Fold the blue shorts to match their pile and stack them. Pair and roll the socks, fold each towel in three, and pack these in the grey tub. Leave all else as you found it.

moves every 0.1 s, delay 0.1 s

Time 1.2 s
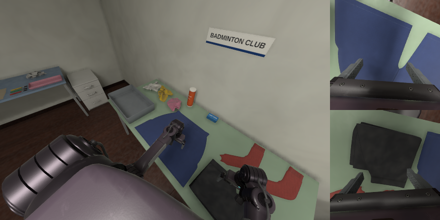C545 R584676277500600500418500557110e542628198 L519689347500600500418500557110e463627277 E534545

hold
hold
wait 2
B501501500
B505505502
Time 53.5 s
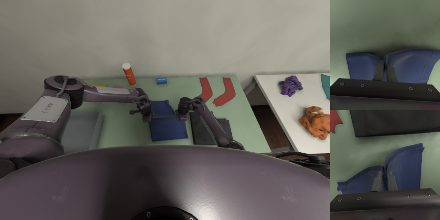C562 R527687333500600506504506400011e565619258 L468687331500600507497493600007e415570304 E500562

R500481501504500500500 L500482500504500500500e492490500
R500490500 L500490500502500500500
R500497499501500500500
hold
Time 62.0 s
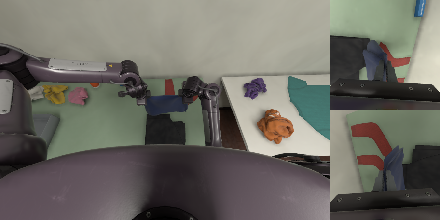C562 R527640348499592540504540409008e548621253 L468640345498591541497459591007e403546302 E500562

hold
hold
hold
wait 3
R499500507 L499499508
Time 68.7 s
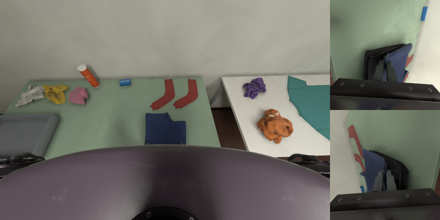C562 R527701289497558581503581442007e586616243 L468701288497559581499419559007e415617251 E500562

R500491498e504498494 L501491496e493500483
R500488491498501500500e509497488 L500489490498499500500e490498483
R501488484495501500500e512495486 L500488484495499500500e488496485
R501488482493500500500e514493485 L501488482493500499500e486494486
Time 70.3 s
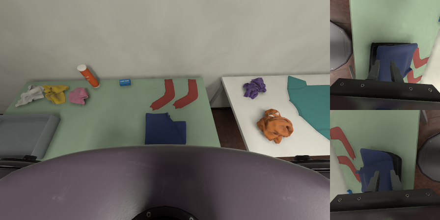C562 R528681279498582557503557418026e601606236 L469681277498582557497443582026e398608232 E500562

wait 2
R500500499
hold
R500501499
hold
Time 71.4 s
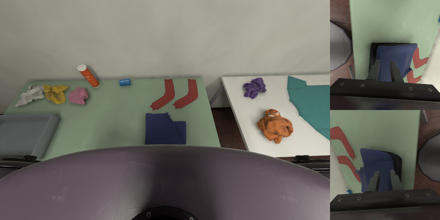C562 R528681279498582557503557418026e602606238 L469681278498582557497443582026e399608234 E500562

R501501504 B538487515
B546484518
B550483520
L501500500 B549483520
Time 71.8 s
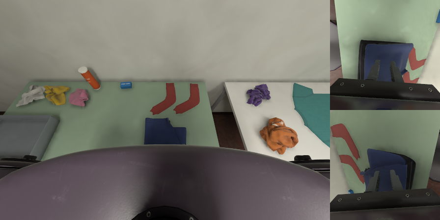C562 R528681280498582557503557418026e602606240 L469681278498582557497443582026e399608235 E500562

B544485518
B536487514
B524491510
B510496505
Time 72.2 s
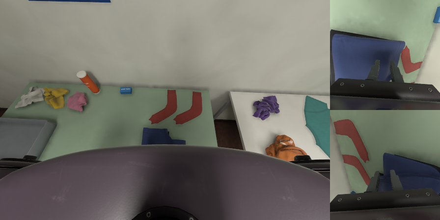C562 R527681278498582557503557418026e601606235 L469681276498582557497443582026e398608230 E500562

hold
hold
hold
hold
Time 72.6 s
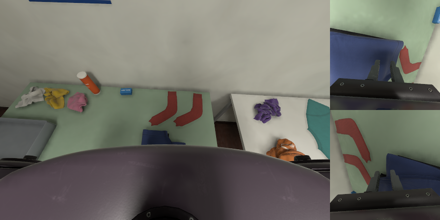C562 R528681279498582557503557418026e601606236 L469681277498582557497443582026e398608232 E500562

hold
hold
hold
hold
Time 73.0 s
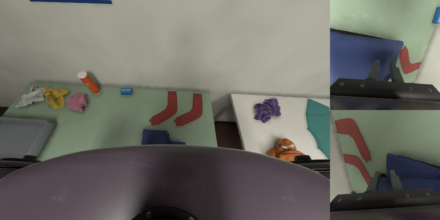C562 R527681279498582557503557418026e601606235 L469681277498582557497443582026e398608231 E500562

hold
hold
Le500501512
Le500502522
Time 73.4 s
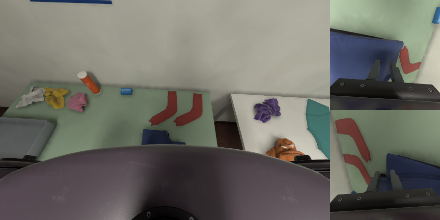C562 R528681279498582557503557418026e601606236 L469681277498582557497443582026e398609234 E500562

Le501501523
L500500500e502501522
R502499504500501501514 L503499502500500499514e501501515
R505499512500504503500 L507499507499499498500e500500506
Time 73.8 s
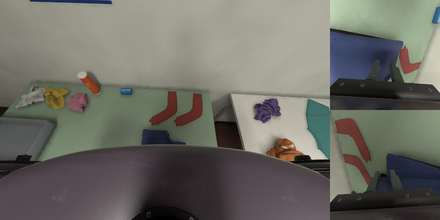C562 R528681279498582557502557418026e602606236 L469681277498582557497443582026e399609242 E500562

R508498522501508505500 L513498512497499496500e500499505
R511497531501511507500 L518498517496499494500e499499509
R513497537501512508500 L520497521497498493500e498499511
R514497538501512508500 L520496522497498493500
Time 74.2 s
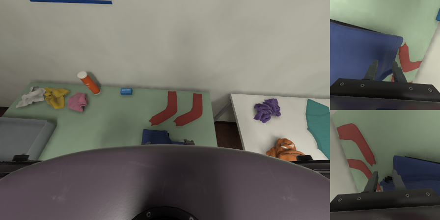C562 R532680291499581558487558419040e606602240 L475680284503584554491446584040e399609246 E500562

R513497537501512509500 L521497521496499493500
R513496536501513509500 L521497520496499492500
R513496535501514509500 L520496519496499492500
R513496536501513509500 L520497519496499492500
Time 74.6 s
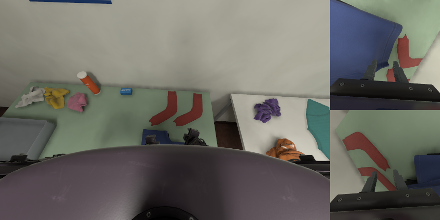C562 R538679307500580559464556425040e609599241 L485679293511586549484453587040e398609246 E500562

R513497537501513509500 L521497520496498492500
R513497536501514510500 L521497520496498493500
R512496536501514510500 L521496520496499493500
R513496536501514509500 L520497520496499492500
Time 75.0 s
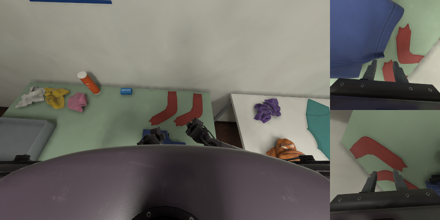C562 R544678324501580561442550436040e609599242 L494678303519588544476460589040e404613242 E500562

R513496537501514509500 L520497520496499492500
R512497536501514510500 L520497519496499493500
R512497536501514510500 L520497520497499493500
R512496536501514509500 L521497520497498492500
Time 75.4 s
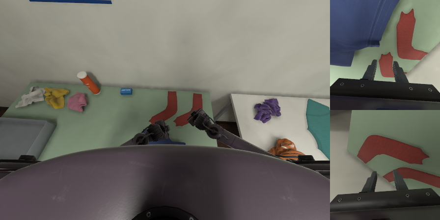C562 R549677340503579561423541451040e603604243 L503677312528588539471469590040e415618239 E500562

R512496537501514509500e484512512 L521496520496498492500
R513496537501514509500 L520496520496499493500
R513496537501514509500 L520496521496499493500
R512496536501513509500 L520496521497498492500
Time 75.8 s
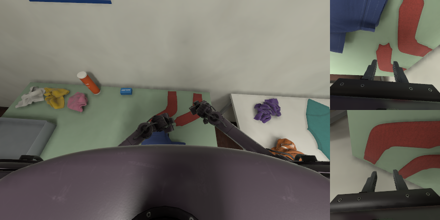C562 R555676357505579561409529470040e595609249 L512676322536586535465478591040e429622240 E500562

R512496536502513509500 L520497521497498492500
R512496536502513509500 L519497520496498493500
R512496536501513508500 L519496520496499493500
R512495537501513508500 L520496520497499493500
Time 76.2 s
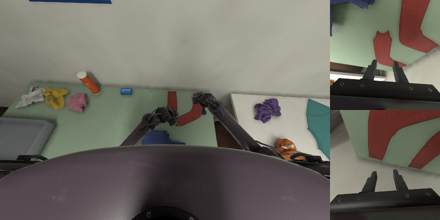C562 R561675373506579562402516490040e586612258 L521674331545584531461487591040e441622246 E500562

R512495537501513508500 L520496521497498493500
R512496536501512508500 L519496521496498493500
R510496531501510507500 L516497517497499494500
R508496522501508505500 L512497513498499495500
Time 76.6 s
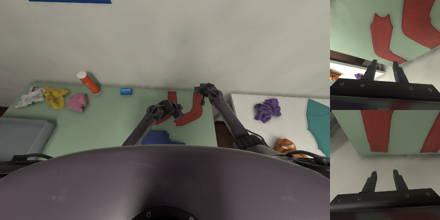C562 R567673390508579561400504508040e578611270 L530673340553580527458497591040e451620253 E500562

R504497512501505503500 L507498507
hold
R499498499
hold
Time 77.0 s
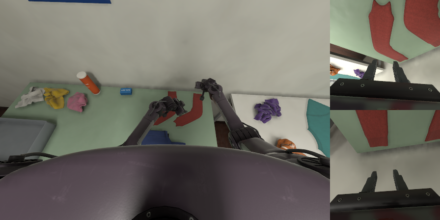C562 R568673395509579561401499515040e576610273 L533673343555579527457500590040e453620255 E500562

hold
hold
L499499500
R499497499
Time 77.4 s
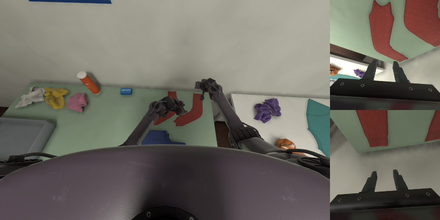C562 R569673395509579561401500514040e576610273 L533673343555579527457499590040e453620255 E500562

L498498499
hold
hold
hold
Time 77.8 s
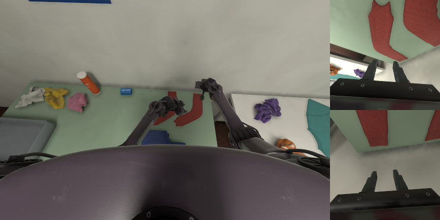C562 R569673395509579561401500514040e576610273 L533673343555579527457499590040e453620255 E500562

L499500499
R499503499e500501505 L499503499e504503501
R499510499e500508505 L499510499e504510501
R500517499e499516504 L499518499e502517502
R499522499e498519504 L499523499e501520503
